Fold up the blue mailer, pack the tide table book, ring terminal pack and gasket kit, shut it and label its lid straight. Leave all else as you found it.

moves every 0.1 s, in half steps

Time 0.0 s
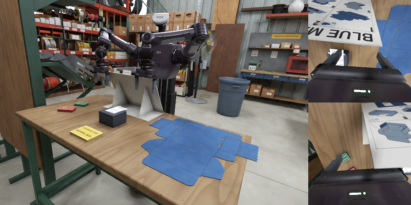C518 R406567559500600500586500448110e395475630 L490562499500600500585500448110e562476509

R502498502 L502498502
R502494502 L502496502
R502484502e501486494 L502486502e496488498
R502472502e499472494 L502472502e496472498
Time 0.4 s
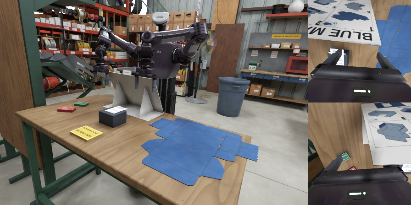C518 R406565559500600500586500448110e395474630 L490559499500600500585500448110e562475509

R502460502e499460492 L502460502e496462498
R502452502e501454494 L504452502e496456500
R502446502e504452496 L502446502e496454502
R502450502e502458496 L502450502e496458500
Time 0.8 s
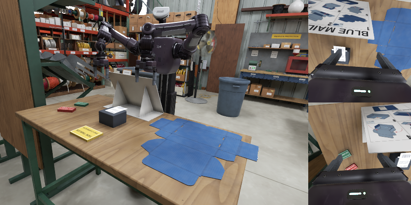C518 R406554559500600500586500448110e395465630 L490548499500600500585500448110e562465509

R502458502e499460494 L502458502e496462498
R502460502e499460492 L502460502e496462498
R502460502e501458492 L502460502e494460499
R502460502e501458494 L502460502e494460499
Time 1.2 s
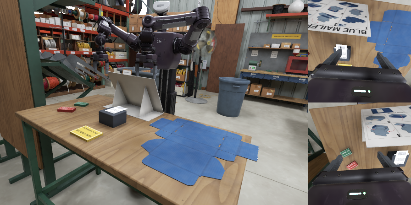C518 R406546559500600500586500448110e395456630 L490540499500600500585500448110e562456509

R502456502e501458494 L502458502e494460499
R502456502e499458494 L502456502e496460498
R502456502e499458492 L502456502e496458498
R502456502e501456492 L502456502e494458499
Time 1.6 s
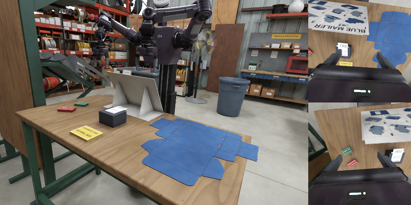C518 R406536559500600500586500448110e395446630 L490530499500600500585500448110e562447509

R502460502e501458492 L502462502e494460499
R502472502e499464490 L502472502e494466497
R502486502e497480490 L502486502e494480499
Le496496498
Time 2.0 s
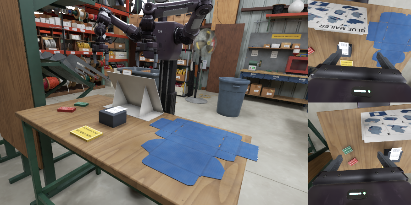C518 R406531559500600500586500448110e395439629 L490526499500600500585500448110e562439509

hold
hold
hold
hold
B500502500
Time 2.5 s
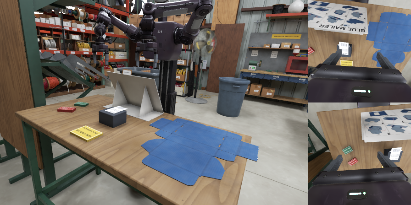C518 R406531559500600500586500448110e395439630 L490525499500600500585500448110e562440509

B500507500
B500514500
B499521499
B499528499
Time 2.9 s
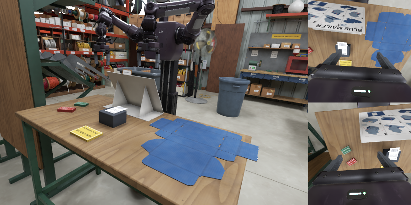C518 R410531557501600500585499448110e399439627 L493525497501600500585499448110e567440506

L510498499 B499534499
B499540499
B499545499
R502498502 B499550499
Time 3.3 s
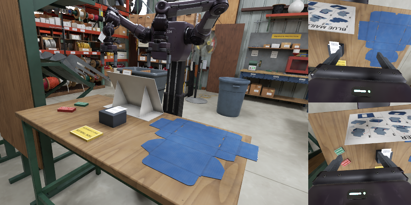C518 R425531548500600500585500448110e414439619 L509525488500600500585500448110e581440497

B499554499
B499559499
B499561499
B499563498
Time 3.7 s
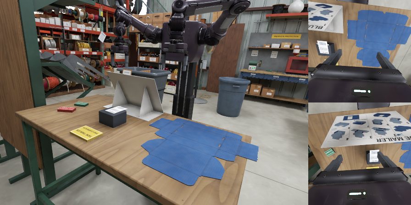C518 R447531536501600500585500448110e436439606 L530525475500600500585500447110e603440484

B499565498
B498566498
B498566499
B499565499
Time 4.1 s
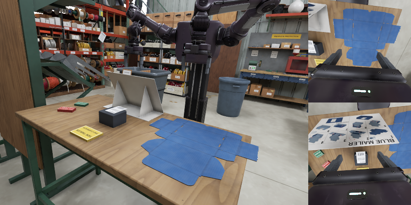C518 R472531522500600500585500447110e461439593 L555525461500600500585500447110e627440470

B499563499
B499561498
B498559498
B499555499
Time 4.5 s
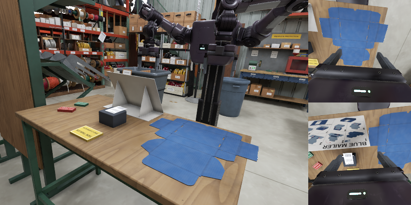C518 R495531508500600500585500447110e485439579 L578525447500600500584500447110e650440455

B499550499
B499545499
B499540499
B499534499
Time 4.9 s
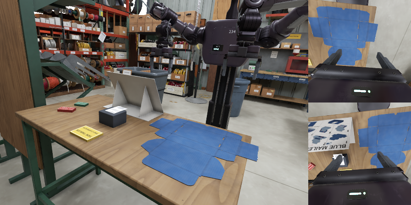C518 R513531498500600500584500446110e502439569 L595525436500600500584500446110e667440445

B499528499
B500521500
B500515500
B500508500
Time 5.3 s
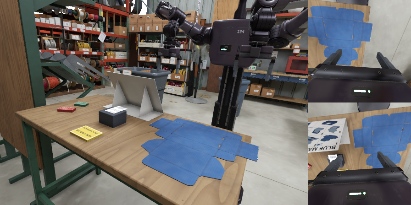C518 R521531493500600500584500446110e511439564 L604525431500600500584500446110e675439440

hold
hold
hold
hold
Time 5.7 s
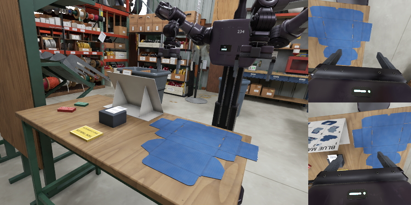C518 R521531493500600500584500446110e511439564 L603525431500600500584500446110e676440439

hold
hold
R496478545501478490460e506490542 L504520496500524500460e490498501
R486458590502454480460e518476585 L501540492500546500460e484502499
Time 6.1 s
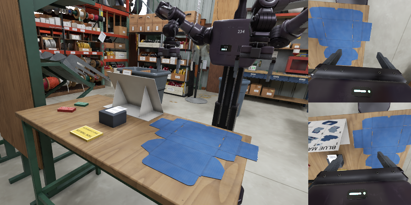C518 R520530496503600501588498452110e512438568 L604527430501600500580500440110e675439439

R482456604496442474460e527476600 L497544494500554500460e484508496
R483462598488440475500e531484594 L497544492500554500500e483512494
R487474580482444480500e530492580 L499546488498554502500e481514494
R489486557479448486460e524500564 L501546486500554502460
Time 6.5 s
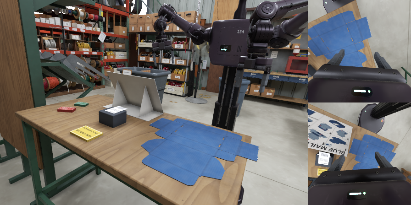C518 R516522516521598497598479494087e518436590 L603537428500600500549500413086e672441438

R492494539475452490460e515516555 L503546486500554500460
R494500527471456493460e509532551 L503548486500554500460e487534485
R497508516472462497460 L501546488500554502460e492544483
R501510506472468499460 L501546490498554502460e489536487
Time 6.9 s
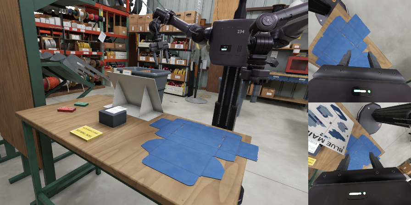C518 R514522522529595487593475528060e520442603 L603547425501600501515501401052e670447436

R504512498472470503460 L501544488498556500460e485532489
R505516489470470505461 L503546490500556500470e485536489
R510528473465466507500e497536516 L503546488500554500500e489538491
R514538455459460512500 L501546488500554500500e483532494
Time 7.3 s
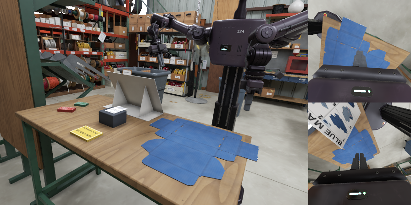C518 R514527519533590470581489557000e521449609 L602558422501600500468501405000e668455434

R520548432457456516500 L499546488500554502500e485532493
R522552418462456520500 L501544488498554502500e489536493
R523548424472462519500 L503540488498548500500
R518540436483470516500 L501536490500542500500
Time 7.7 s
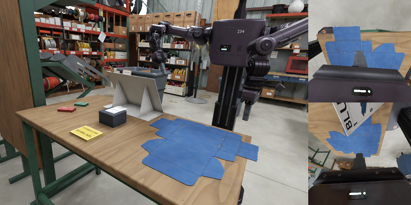C518 R518537503534584457558517580000e514463605 L602568420501600500434501425000e665461432

R515538444490472517500e471672444 L501532492500540500500e486522499
R517548442492466521500e478638420 L501538492500544500500e488530497
R520554430496458524500e478598394 L501540490500550502500e484528499
R517570426501448528500e478564375 L503544488500554502500e484532499
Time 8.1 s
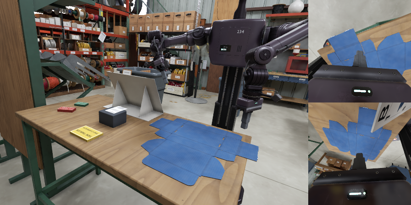C518 R521548489533586461532529590000e509493589 L601577418501600500412501452000e662466432

R507580429505440534500e482530373 L503546488500554500500e482534502
R497588442507438535500e487508379 L501548488498554500500e478532502
R488592455507436533500e494494388 L501546490498554502500e480534504
R477596468509436531500e502492395 L501544490500554502500e482536504
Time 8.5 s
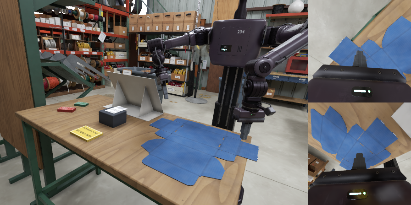C518 R521568475525594479480526594000e506496563 L601588414500600500400500491000e659473432

R470596477509436531500e513502402 L501542490500554500500e478540506
R466602483509436529500e522514410 L501544490498554500500e475540508
R464604485509438527500 L499544490498554500500e477542508
R463598489508442525500 L501544490500552500500e477540510
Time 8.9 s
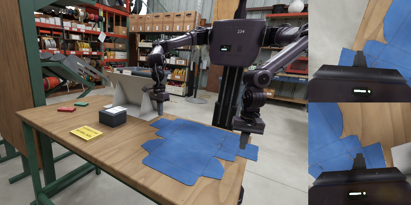C518 R514587471512599493438513577000e510498544 L601596412501600500404501527000e656481433

R467584495506450520500 L501536492500544502500e483538508
R480554500503468512500 L502522496500528502500
R492526503501486506500 L504508500498514500500
hold
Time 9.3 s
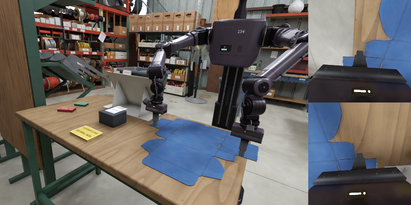C518 R508603468501600500415501553000e515501535 L601604410500600500415500553000e654486434

Re507512493
hold
hold
R502500502
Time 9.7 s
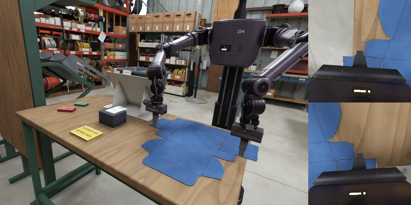C518 R508603469501600500416501554000e515502536 L600603410500600500416501554000e654485434

L502500502
hold
L504496504
hold
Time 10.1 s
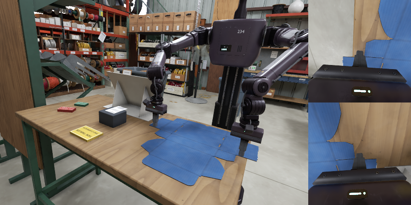C518 R508603469501600500416501554000e515502536 L601603410500600500416501554000e654485434

hold
hold
R500518498 L498520498
R499536494 L495538494
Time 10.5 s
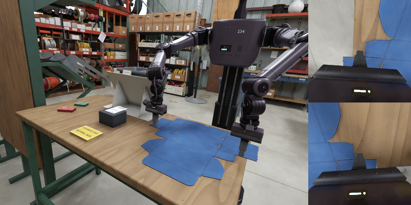C518 R508605469501600500416501554000e516503535 L600605410500600500415500553000e653487435

R503534494 L496534496e481542516
R504518496500498502500 L498520500e489534511
R508506497 L499508506
R514502495500500500500 L493504511
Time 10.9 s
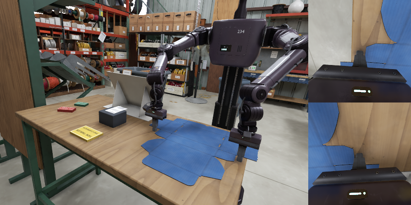C518 R508610467500600500415500553000e519505532 L599610409500600499415501553000e651492436

R517502492 L487504513
R517502492 L483504516502500502500
R514502495 L487504513
R510500497
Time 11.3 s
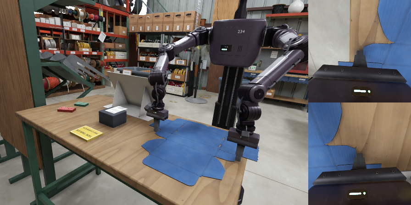C518 R510610466500600500416499554000e520505531 L598610410501600499415501553000e650493437

R515498493 L501500506
R523494488 L510496499
R538492478 L525494490
R550490473 L537492483
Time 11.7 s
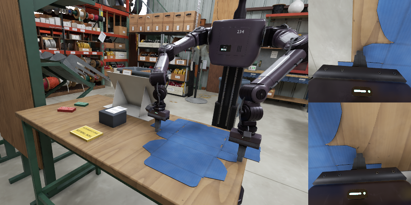C518 R512610464500600501416499554000e520505529 L601610409501600499415501553000e652492436

R554490471 L540492480
R552492471 L536494481
R540492478 L527492485
R529490485 L513488493
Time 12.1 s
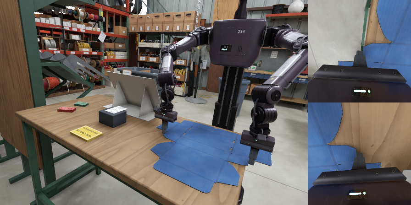C518 R521609459500600501415499553000e524506525 L610609403501600500415501553000e658490434

R517480490 L500478502
R513468493 L493468507
R516464495 L487464511
R517464492 L483466514
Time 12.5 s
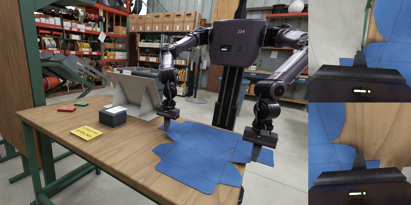C518 R523603458500600501416499554000e523504525 L610603403501600499415501553000e661487433

R521468490 L481468516
R525470486 L476470518
R540472476 L460472528
R557476467 L445476539
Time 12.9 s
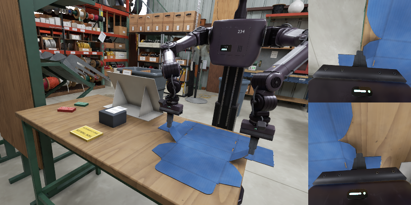C518 R527596455499600501416499554000e523502523 L606596406501600499415502553000e660483433

R570490457 L430490549
R568506457498500496500 L432508546504500504500
R561512460493500493500 L435514540507500507500
R559522466491500489500 L443522539507500511500
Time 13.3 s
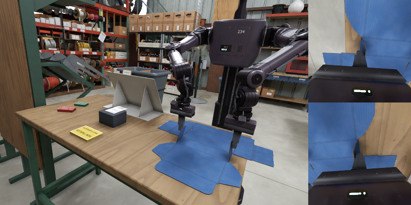C518 R542597446503600499415503553000e530503516 L591597414498600502415497553000e651486435

R552538475493500491500 L453538538505500510500
R540548480495500494500 L465548529503500506500
R525542488 L480542518500500504500
R512526495 L491526509
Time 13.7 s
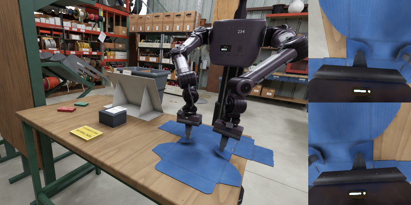C518 R550606441508600496416509553000e538507512 L583606420493600505416492553000e645493439

R504510502 L498512504
R502502504
hold
hold
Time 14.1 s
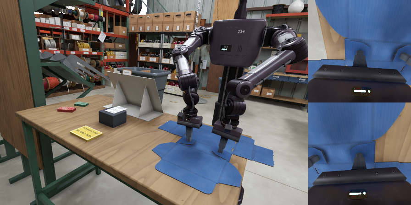C518 R551607440507600495416509553000e540508511 L582607420493600504416491553000e645494439

R483458516502500502500 L517458492500500496500e509470489
R467416531505500506500 L539416482497500494500e536438473
R454402546505500510500 L558402479493500493500e547430467
R458416562505500510500e437450534 L573418491493500491500
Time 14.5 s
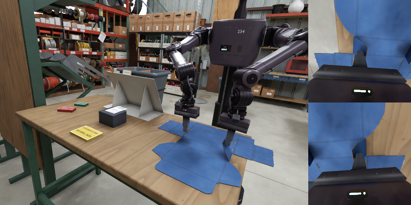C518 R545594446504600498415504553000e529503517 L589594417496600502415496553000e653483434

R470446583505500508500e436448546 L587448512495500492500
R488478604e439456558 L597480533
R503502614e446478571 L603504547
R509514616 L599512553500500498500
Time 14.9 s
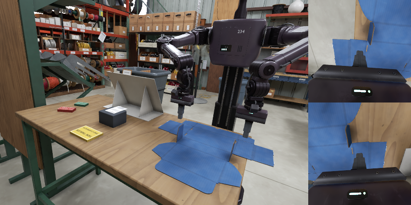C518 R541587463500600499415500553000e514494531 L607588421499600500415500553000e672476431

R514524611 L592522560
R518532609 L588532564
R524540602 L583542567e567532512
R527546598 L576546565e562534514
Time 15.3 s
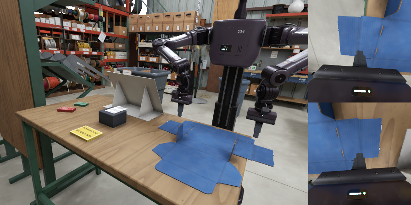C518 R545595490500600499415501553000e508497548 L629595436500600500415500553000e688480433

R528546590 L572546564e548530516
R528542580 L562542557e548536520
R517528555 L540528538
R509512527 L520512520
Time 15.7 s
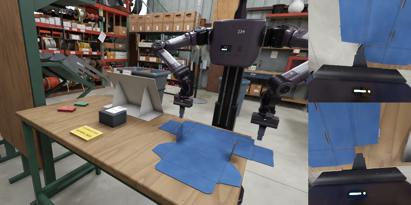C518 R550603506500600500415500553000e508500558 L641603448500600500415500553000e699487437

R503504510 L507504505
L502502502
hold
hold
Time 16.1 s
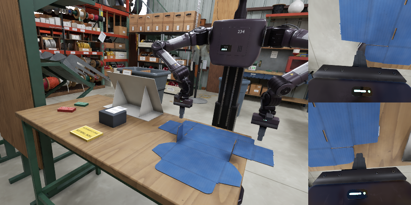C518 R550604507500600500415500553000e508500559 L643604449500600500415500553000e699487437

hold
hold
hold
R500498502 L498498502
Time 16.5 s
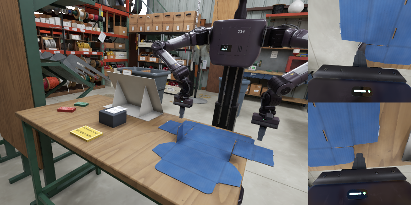C518 R550604507500600500415500553000e508500559 L643604449500600500415500553000e699487437

hold
hold
hold
R502518504 L502518504
R507536505 L505536508
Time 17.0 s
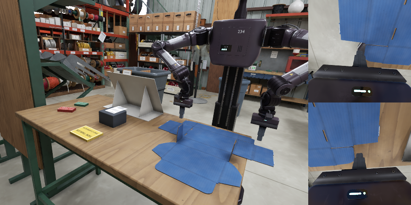C518 R550605507500600500415501553000e508500559 L642606449500600500416500553000e699488437

R506532503 L503534506
R504518500 L498520504
R506508497 L495508507
R512504495 L493502509
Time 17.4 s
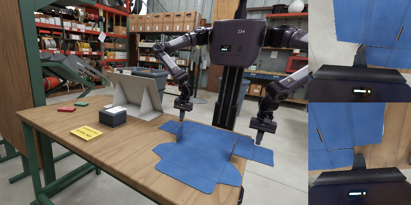C518 R551610508500600500415500553000e509503557 L642611450500600500415500553000e696491437

R517504492 L489498509
R521502490 L489498507
R517504492 L494500505
R513500493 L498496502
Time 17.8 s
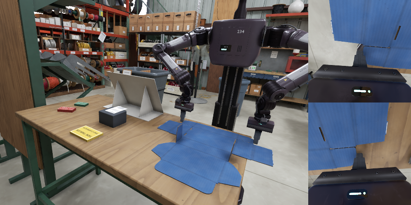C518 R552610507499600501415499553000e510504555 L640611451501600500415501553000e694491436

R513488493 L496484504
R513472493 L494468505
R513462493 L491460507
R515460493 L487462511
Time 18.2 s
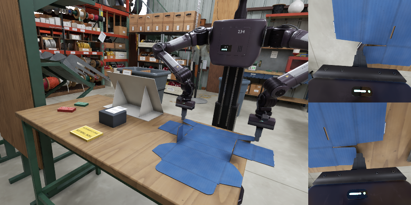C518 R553605506499600500415499553000e509502555 L640606451501600499415501553000e696489436

R517462492 L483464514
R521466488 L479464516
R532468481 L470466523
R548470471 L457470530
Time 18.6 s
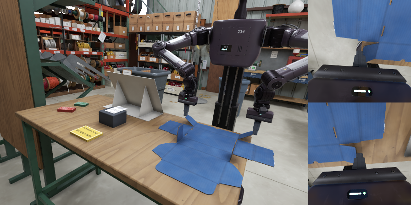C518 R557598504499600501415499553000e509501552 L637598453501600499415502553000e695487435

R565482460 L440482542e438502484
R578500453 L428498549504500504500
R572512455495500492500e529518443 L432510545505500508500
R567522460493500489500 L436522544507500511500
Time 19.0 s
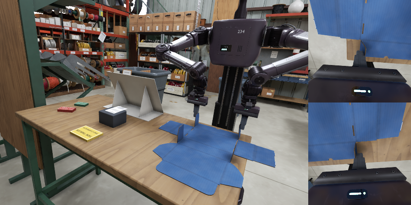C518 R571597495502600499415502553000e515504539 L622597462499600501415498553000e681489433

R555538469493500489500 L445540539505500512500
R546552476493500493500 L457550532505500508500
R527546487 L476544520502500504500
R512528495 L489528509
